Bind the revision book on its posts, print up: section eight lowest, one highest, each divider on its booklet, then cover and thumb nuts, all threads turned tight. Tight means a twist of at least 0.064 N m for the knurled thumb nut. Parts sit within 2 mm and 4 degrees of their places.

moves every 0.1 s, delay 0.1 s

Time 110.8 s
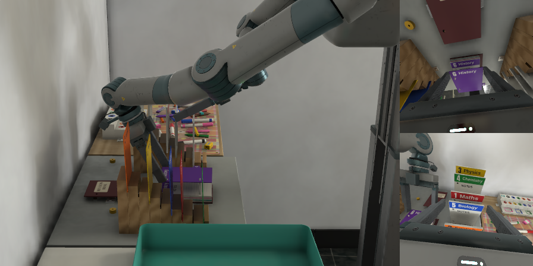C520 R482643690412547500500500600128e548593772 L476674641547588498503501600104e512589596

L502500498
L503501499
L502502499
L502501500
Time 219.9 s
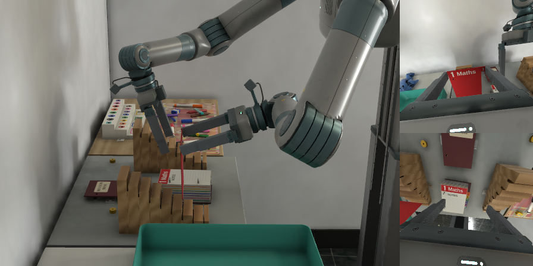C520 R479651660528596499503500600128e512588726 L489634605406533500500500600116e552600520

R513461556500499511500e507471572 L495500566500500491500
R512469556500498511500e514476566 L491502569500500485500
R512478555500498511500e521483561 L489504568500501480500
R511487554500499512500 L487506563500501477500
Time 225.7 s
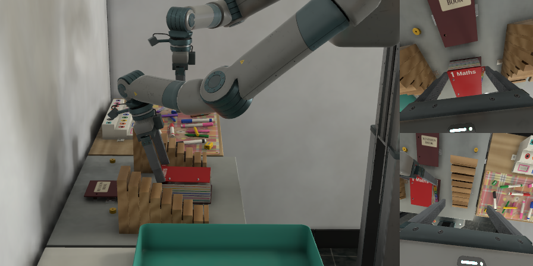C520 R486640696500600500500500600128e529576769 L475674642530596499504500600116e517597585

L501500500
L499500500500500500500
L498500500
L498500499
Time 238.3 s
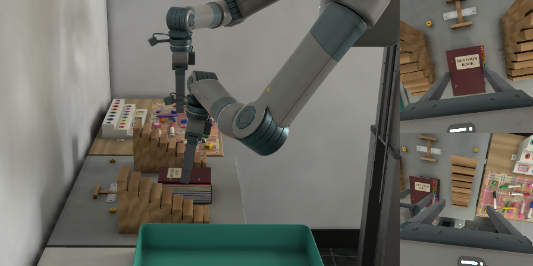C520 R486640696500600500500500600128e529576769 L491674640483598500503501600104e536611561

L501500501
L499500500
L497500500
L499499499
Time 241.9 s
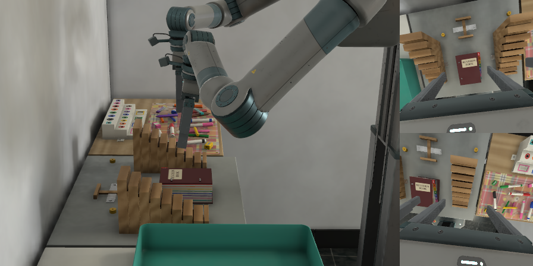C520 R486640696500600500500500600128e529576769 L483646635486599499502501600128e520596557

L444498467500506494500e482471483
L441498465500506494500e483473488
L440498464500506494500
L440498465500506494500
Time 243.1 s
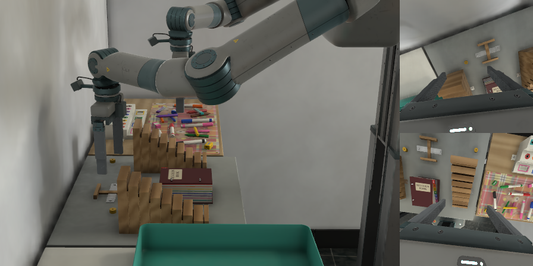C520 R486640696500600500500500600128e529576769 L442659612500600500517500599128e509582560

L502550499
L502545499
L502537500
L501526500
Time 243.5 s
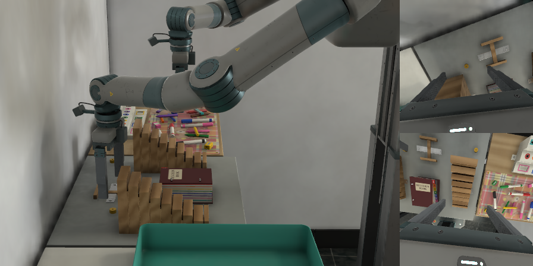C520 R486640696500600500500500600128e529576769 L442676612500600500517500598128e511587566

L501515499
hold
hold
L501500499
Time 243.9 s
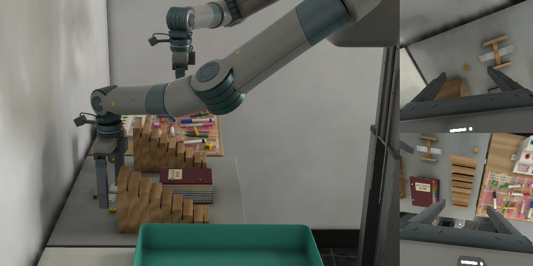C520 R486640696500600500500500600128e529576769 L442679612500600500517500598128e512589567

hold
hold
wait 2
L501498499500500500460
L501498499500500500460
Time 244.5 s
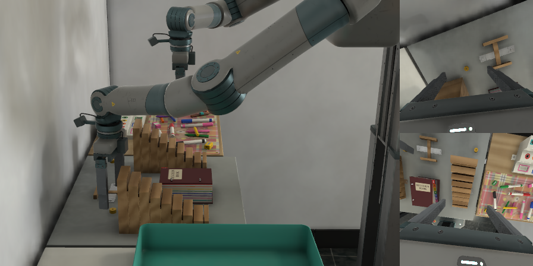C520 R486640696500600500500500600128e529576769 L442679612500600500517500598110e512589568

L501499500500500500460
L502499500500500500460
L502499500500500500464
hold
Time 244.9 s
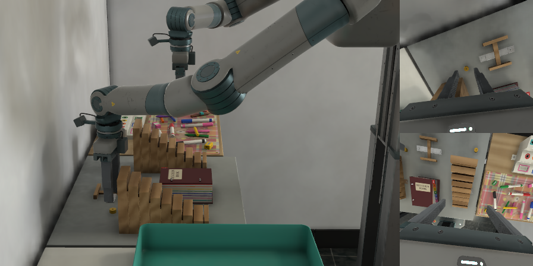C520 R486640696500600500500500600128e529576769 L442679612500600500517500598034e512589568

L501499499
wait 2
L501502500
L501506500
L502515499
L502522499
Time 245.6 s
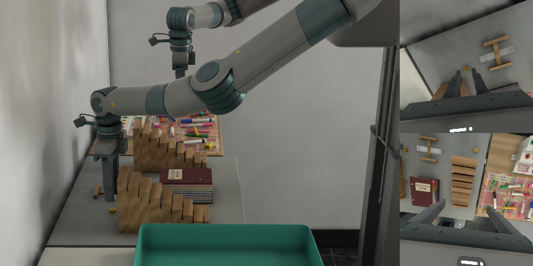C520 R486640696500600500500500600128e529576769 L442681612500600500517500598034e512589569

L502525499
L501522500
L501515499
L501508500
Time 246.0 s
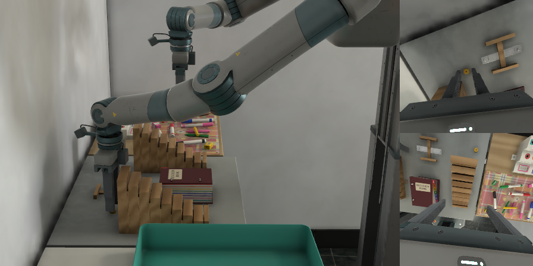C520 R486640696500600500500500600128e529576769 L442688612500600500517500598034e513591574

L501503499
hold
hold
hold
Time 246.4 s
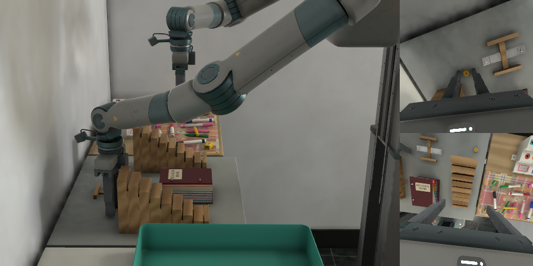C520 R486640696500600500500500600128e529576769 L442690612500600500517500598034e513591575

L502499499500500500477
hold
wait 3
L501498499
L501495500
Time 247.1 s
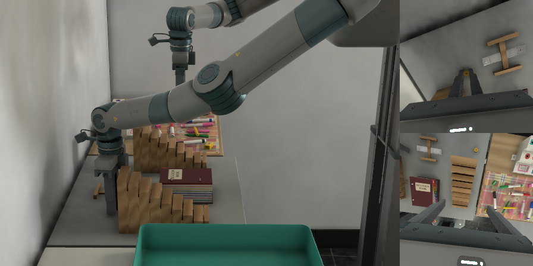C520 R486640696500600500500500600128e529576769 L442690612500600500517500598017e513591575

L501484500
L501471500
L501457499
L502448499
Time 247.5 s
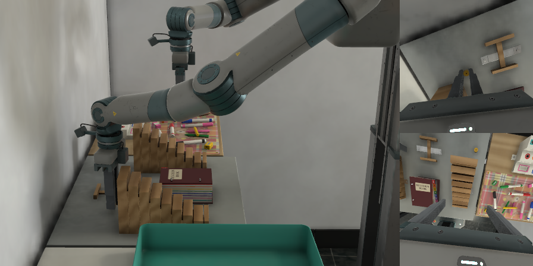C520 R486640696500600500500500600128e529576769 L442683613500600500517500599017e513590570

L501443498
L502442499e491480479
L502442500e489478483
L502443500
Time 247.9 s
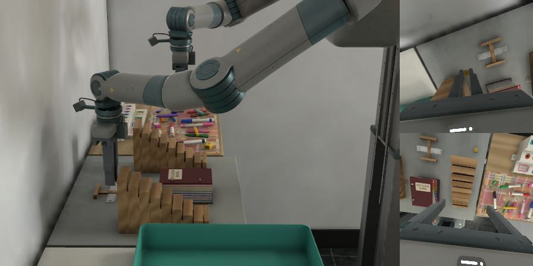C520 R486640696500600500500500600128e529576769 L442664612499600500517500599017e510585561

L504449501500498499500
L508457502500494500500
L520472508500484500500
L533484513500472500500
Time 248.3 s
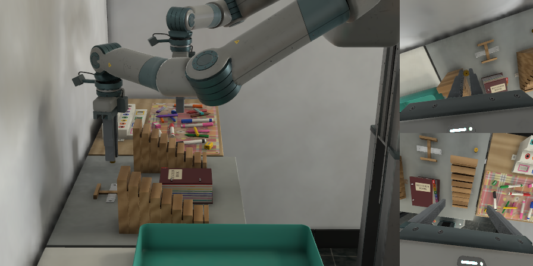C520 R486640696500600500500500600128e529576769 L446648614499600500506500600017e509581557

L548493520500460499500
L558497524500452499500
L562499527500447500500e525536505
L563500527500446500500e526535508
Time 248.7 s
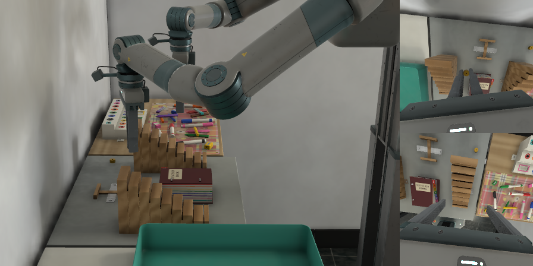C520 R486640696500600500500500600128e529576769 L461647621499600500461500592017e516591556

L558502525501450500500e519525505
L551506522501456499500e512513501
L536517515500469499500e508509499
L523528508500481499500e510510501
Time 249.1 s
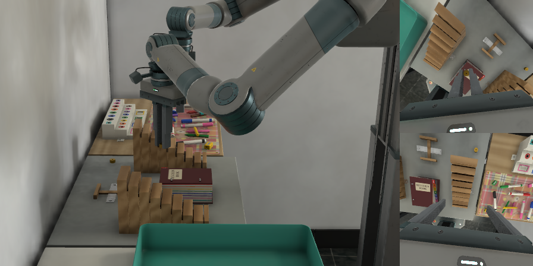C520 R486640696500600500500500600128e529576769 L479649629499600500420500560017e522597557

L511539503e512514503
L504544501e513514503
L502543500
L501536499
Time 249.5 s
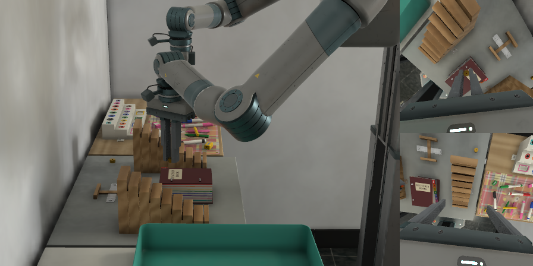C520 R486640696500600500500500600128e529576769 L481663630500600499416501554017e526602558

L501525499
L501515499
hold
hold
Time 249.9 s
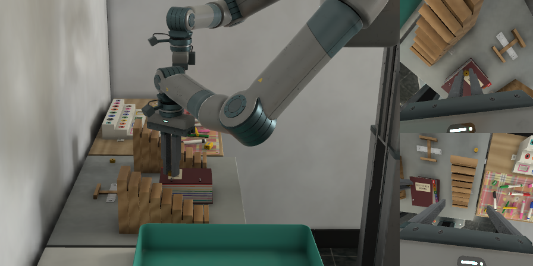C520 R486640696500600500500500600128e529576769 L481670630500600500416500554017e528604559

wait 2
L501500499
L502502500
L502503500
L502503500
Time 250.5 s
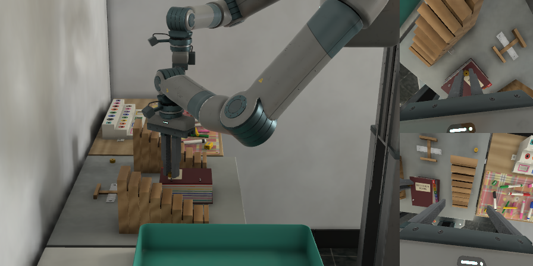C520 R486640696500600500500500600128e529576769 L481671630500600500416500554017e528604559

L501503500
L501503500
L501503499
L501503499
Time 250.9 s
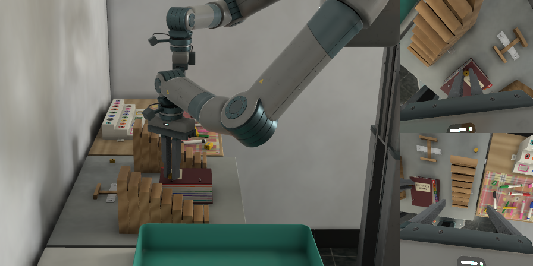C520 R486640696500600500500500600128e529576769 L481672630500600499416500554017e529605559

L501503499
hold
L501500500
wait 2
L501500500501524500500
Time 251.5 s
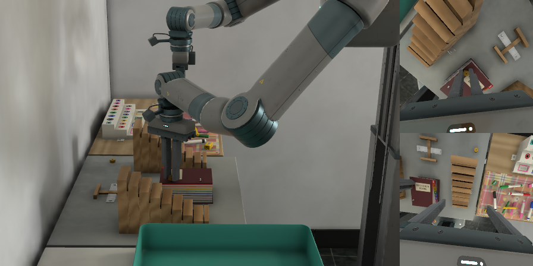C520 R486640696500600500500500600128e529576769 L481673630500600499416500554017e529605559

L501500500500548500500e484482492
L501500500500566500500
L501500500500572500500
L501500500500574500500
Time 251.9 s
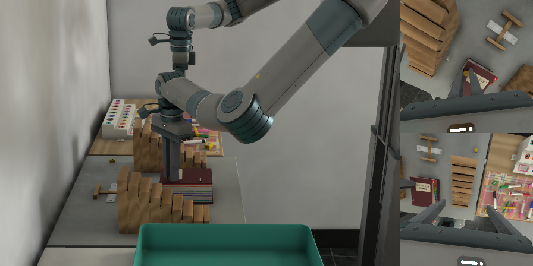C520 R486640696500600500500500600128e529576769 L481673630500600500464500593017e523599556

L501500500500575500500e479474494
L501500500500575500500
L501500500500575500500
L501500500500575500500
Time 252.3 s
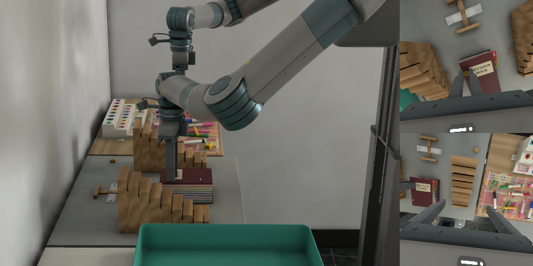C520 R486640696500600500500500600128e529576769 L481673630500600500548500588017e517590554

L501500500500575500500e482476501
L501500500500575500500
L501500500500575500500
L501500500500575500500
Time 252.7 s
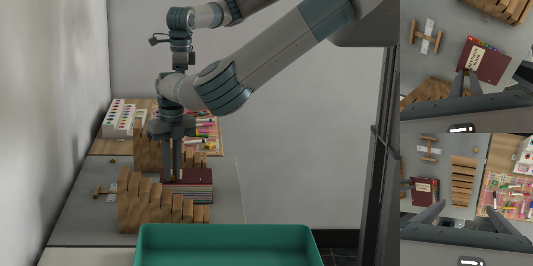C520 R486640696500600500500500600128e529576769 L481673630500600500595500530017e511582553

L501500500500574500500e484477506
L501500500500574500500
L501500500500575500500
L501500500500575500500
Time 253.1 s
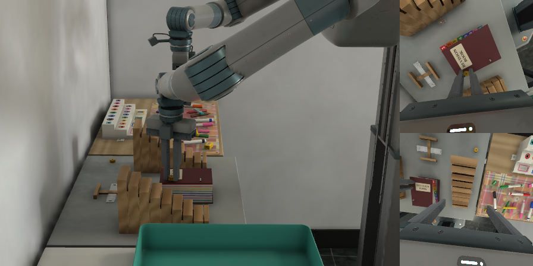C520 R486640696500600500500500600128e529576769 L481673630500600500579500438017e507575554

L501500500500575500500
L501500500500575500500e488480509
L501500500500575500500
L501500500500575501500
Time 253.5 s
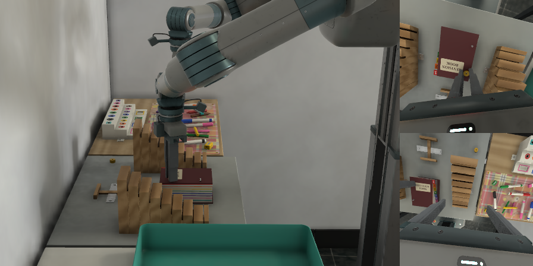C520 R486640696500600500500500600128e529576769 L481673630500600500514500401017e503568557

L501500500500575500500
L501500500500575500500
L501500500500571500500e491483511
L501500500500551500500
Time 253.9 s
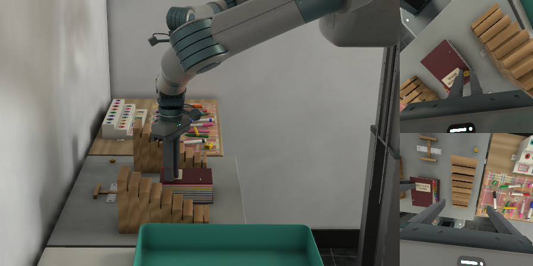C520 R486640696500600500500500600128e529576769 L481673630500600500434500425017e500562559

hold
L501500500500510500500
hold
hold
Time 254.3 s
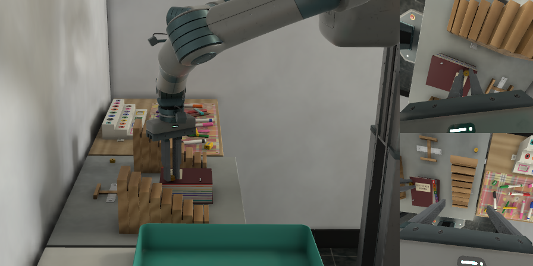C520 R486640696500600500500500600128e529576769 L481673630500600500412500452017e499560560

hold
L501499499
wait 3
L501499500500476500510
L501500500500452500500
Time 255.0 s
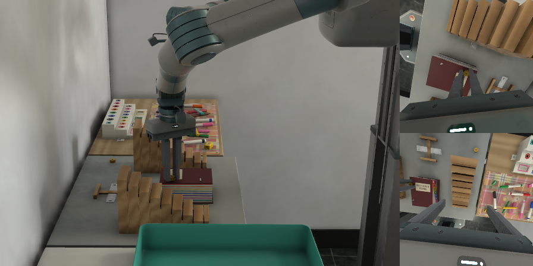C520 R486640696500600500500500600128e529576769 L481673630500600500415500447027e499560560

L501500500500433500500
L501500499500427501500
L500499499500425501500e509518494
L501499499500425501500
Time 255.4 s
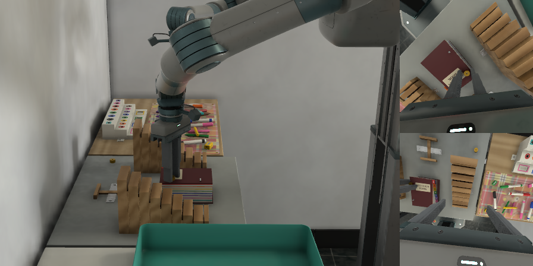C520 R486640696500600500500500600128e529576769 L481673630500600500468500405027e502566557

L500499499500425500500
L502500499500425500500
L501499499500425500500e510519496
L501499499500425501500
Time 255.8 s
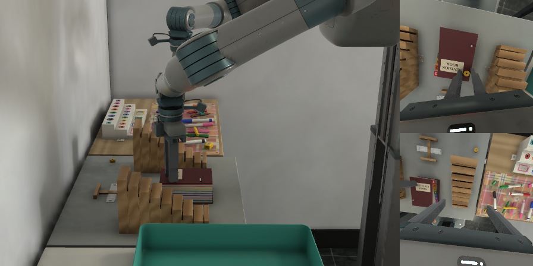C520 R486640696500600500500500600128e529576769 L481673630500600500552500415027e506573555

L501499499500425501500
L501500500500425501500
L501500500500425500500
L501500500500425500500e513521500
